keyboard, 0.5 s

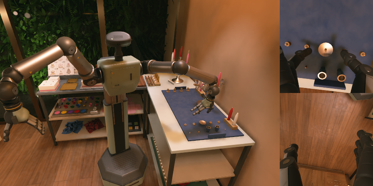R -548 554 599, 0 100 0, 89 0 45, 126, tips 0 -75 145, 23 74 147, 0 74 147, -23 74 147. L 533 789 1121, -7 97 21, 98 2 19, 64, tips 0 42 145, 23 -100 131, 0 -40 147, -23 -103 129. Base. Camera 914, 0 48 88, 100 -1 0

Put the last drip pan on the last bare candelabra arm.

L> a1 f49 s19 i1 e2
